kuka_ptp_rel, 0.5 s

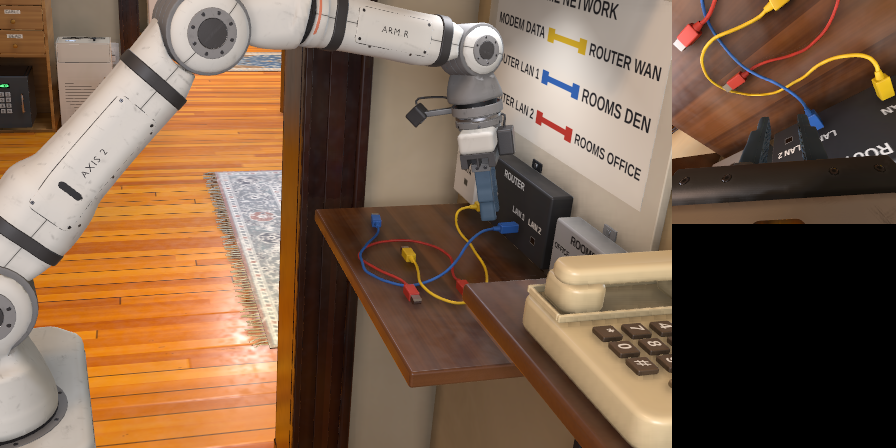R joints -5 36 66 -10 69 43, 732 38 963, 18 -16 -97, 58 82 -3, 30. Torso joints 342. Camera 154 -910 1370, 32 87 -38, 94 -32 5

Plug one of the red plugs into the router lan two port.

PTP_REL {A1 -1.15, A2 -2.36, A3 5.54, A4 -6.94, A5 -1.03, A6 23.16}
